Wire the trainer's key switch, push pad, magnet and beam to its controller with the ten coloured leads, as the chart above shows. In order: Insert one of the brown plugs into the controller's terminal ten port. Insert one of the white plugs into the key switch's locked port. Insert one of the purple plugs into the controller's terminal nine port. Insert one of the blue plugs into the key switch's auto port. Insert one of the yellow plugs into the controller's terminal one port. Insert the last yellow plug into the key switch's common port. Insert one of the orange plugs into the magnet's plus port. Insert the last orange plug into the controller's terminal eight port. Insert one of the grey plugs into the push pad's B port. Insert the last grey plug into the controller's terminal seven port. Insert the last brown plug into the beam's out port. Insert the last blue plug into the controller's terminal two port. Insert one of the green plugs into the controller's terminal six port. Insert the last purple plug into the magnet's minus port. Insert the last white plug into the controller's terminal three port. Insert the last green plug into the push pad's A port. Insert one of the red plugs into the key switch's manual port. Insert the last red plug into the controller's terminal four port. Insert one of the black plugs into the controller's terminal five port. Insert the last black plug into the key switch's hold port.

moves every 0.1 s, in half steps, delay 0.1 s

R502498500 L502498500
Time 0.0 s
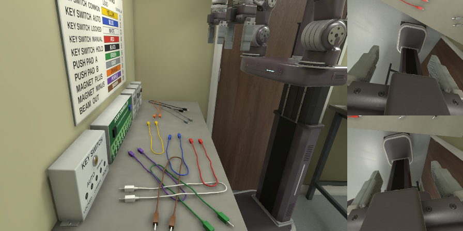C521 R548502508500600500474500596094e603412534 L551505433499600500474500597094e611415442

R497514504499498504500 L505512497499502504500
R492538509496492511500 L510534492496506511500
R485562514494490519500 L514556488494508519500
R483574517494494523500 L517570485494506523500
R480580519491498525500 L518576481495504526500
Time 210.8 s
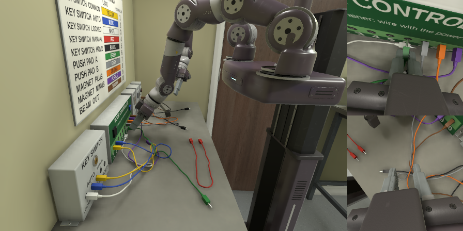C521 R497564495471582450413500550031e523449517 L456591450441581500499500600011e512481433

hold
hold
hold
hold
hold
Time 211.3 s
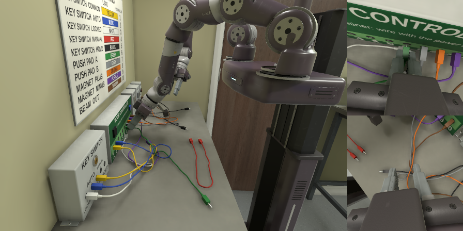C521 R497564495472582450413500550031e522449517 L453590450441581500499499600011e511481433

hold
hold
L496498496
L490498497
L486498497
L484498497
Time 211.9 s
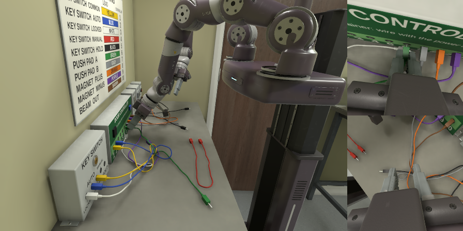C521 R497564495471582450413500550031e522449517 L453590450441581500500500600011e510481432

L482498497
L480498498500498504500
L480498498
L484498497
L480498498
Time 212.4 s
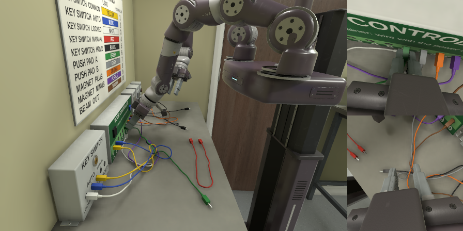C521 R498564495471582450413500550031e522449517 L452590450442581500499500600011e510482432

L478498498
L476498496
R496500498500500500500
L474498496
hold
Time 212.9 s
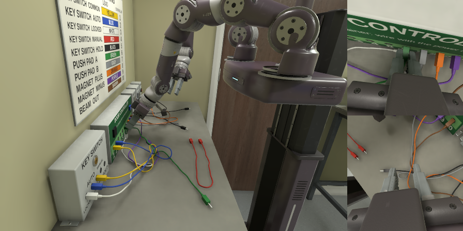C521 R498563495471582450413499550031e523449517 L452590450442582500500500600011e509482432

hold
L486498497
L496498496500498506510
L498498496
L506502498
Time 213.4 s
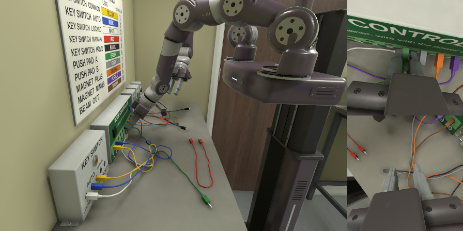C521 R497564495471582450413500550031e522449517 L451590450441581500499499600021e510482432

hold
hold
R504498498 L504496498
hold
L502496496
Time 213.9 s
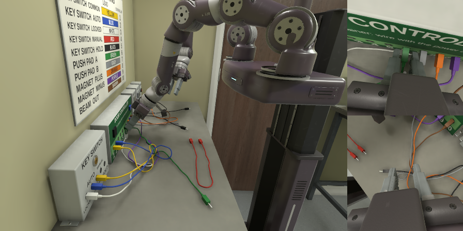C521 R497564495471582450413500550031e523449517 L451590450440580500499500600021e510482432

L514482497
R500498494500504500500 L532462498498500500500
R494500474500520500500 L553446488498502500500
R484504453500538500500 L568440473500506500503
R477508432502558500500 L572442444500510498500
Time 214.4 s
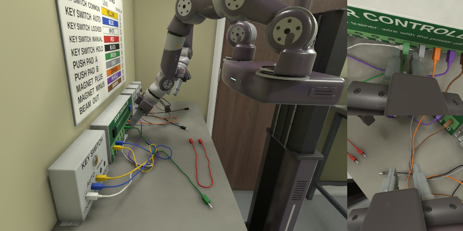C521 R496564493469582452416500555031e522449515 L457584450440580499500500600021e513474433

R472512420502570500500 L568452419500514498500
R472514418504576500500 L559464397500518498500
R474512422504576500500 L550474390500520498504
R476512426504576502500 L544482388500520498500
R476512426504576502500 L542486389500520498500
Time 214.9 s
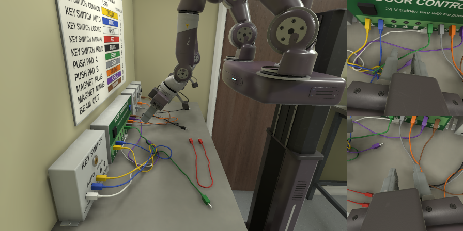C521 R488568471446582482469500595031e518452477 L474572426441581509515500599028e516457413

R476510424504576502500 L542486387500520498500
R476510420502576504500 L540486387502520498500
R480510417502576504500 L540486387502520498500
R482514417500576502500 L540486387500522498503
R484526417500576500500 L538486387500522500500
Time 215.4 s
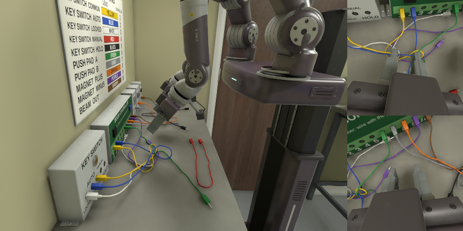C521 R481571452445581518530499595031e522456446 L483569398445581519532500595028e515453387

R488542423500572500500 L538486389500520500500
R498558440500554500500 L538486389500520500500
R501564466498534500500 L536486391500522498500
R503544490498516500500 L534486397498520498500
R502516502 L531488411498518500500
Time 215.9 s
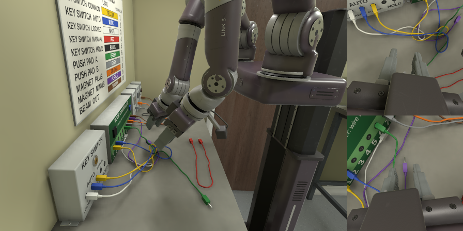C521 R478583434462581544575499566031e520473427 L492565368450581530550499586031e525449353

L520494446
L508498479
L502500498498500498500
L500498502
hold
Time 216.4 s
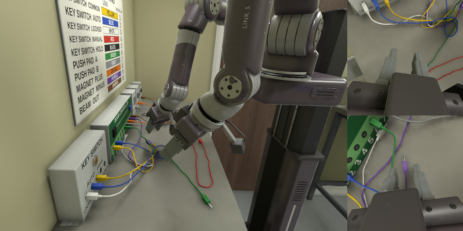C521 R478585434463582544576499565031e519475427 L496564355453582533557500582031e531449343

hold
hold
L502498504
L502496506
R500498504
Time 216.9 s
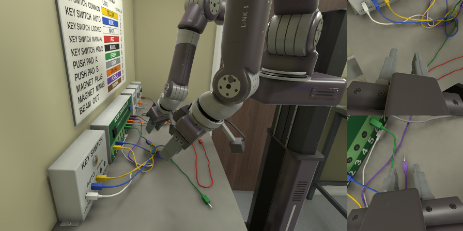C521 R478585434463582544576499565031e519475427 L496564355453582532557500582031e531448343

hold
hold
hold
R491522509500506500500
R481546517498510502500
R483556517498510502500
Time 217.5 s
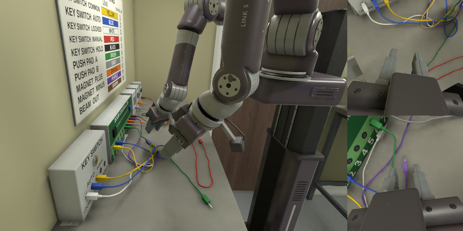C521 R477587434464582545577499564031e518477427 L496564356453582532557500582031e531448343

R491550511
R498538506500502500500
R502524504
R502516502
R502512502498500500485
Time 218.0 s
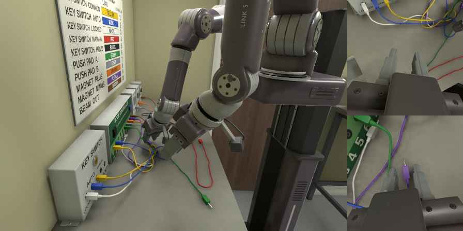C521 R474599436466582546580500559031e515489428 L496564356453582532557500582031e531448343

R502508502
R500504502
R500504502
R502504502
R502504500
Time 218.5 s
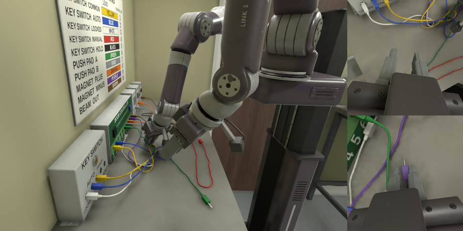C521 R474601437466582546580500559016e515491428 L496564356453582532557500582031e531448343

hold
R502500502
R502500502500500500484
hold
hold
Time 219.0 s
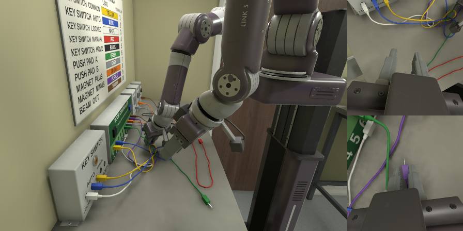C521 R474601436466582546580500559016e515491428 L496564356453582532557500582031e531448343

hold
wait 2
R503470514500496500500
R502438528500492500500
R500424550500488500500
R500430574500484500500 L504498504
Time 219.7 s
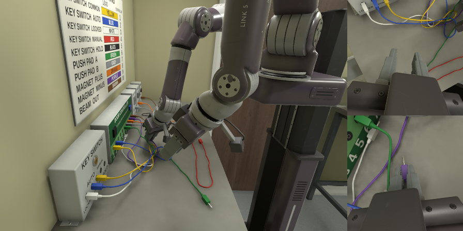C521 R474594440464582544578501563011e514480431 L496564356453582533557500582031e531448343

R499444590500482500500
R499454596502480500500
R501464598502478500500
R501470598502476500500
R501474598500476502500
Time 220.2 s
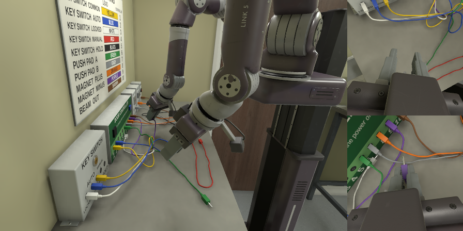C521 R473582461457582538566500575011e512468446 L496564356453582533557500582031e531448343

R501476600500476502500
R503478600500476500500
R503482598500476500500
R501484598500476500500
R501484598500478502500
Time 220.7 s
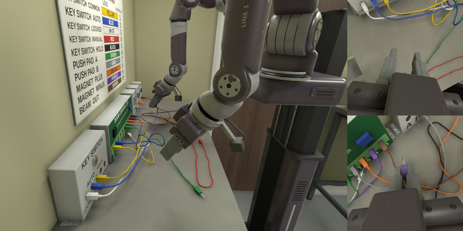C521 R474576487449582527548500588011e510461472 L496564356453582533557500582031e531448343

R501486600500476502500
R499488600500476500500
R500492602500476500500
R498492602500476502500
R495494601500476502500
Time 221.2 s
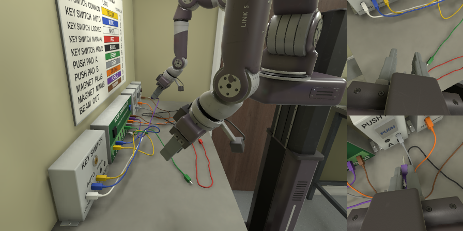C521 R474573516444581515526501597011e517459506 L496564356453582533557500582031e531448343

R489494601500474502500
R481498598500476502500
R471500592500478500500
R455504574502482500500
R449506548502488500500
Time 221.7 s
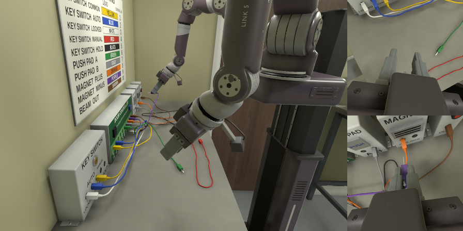C521 R470573539441581503506501600011e521461524 L496564356453582533557500582031e531448343

R464502523
hold
R498496500502500502500
R502496500
hold
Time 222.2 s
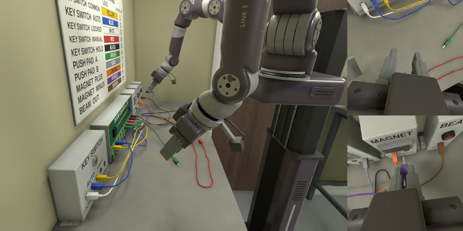C521 R463574546441581501501500600011e518464527 L496564356453582532557500582031e531448343

hold
hold
hold
hold
hold
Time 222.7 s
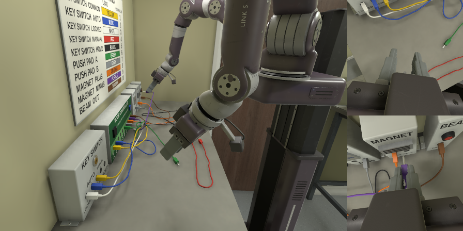C521 R463574546441581501501500600011e518464527 L496564356453582532557500582031e531448343

hold
hold
L494502529500498500500
L485506561500496498500
L477508590498496498500
L474508606498494498500
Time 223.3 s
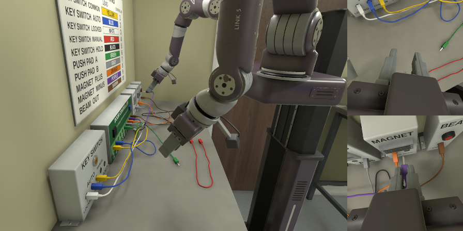C521 R463574545441581501502500600011e518464527 L494565364453582532556500583031e525449352

L472510614498494498500
L472512614498494498500
L470512615500494500500
R502498500 L470510615500494500500
L470512615500494500500
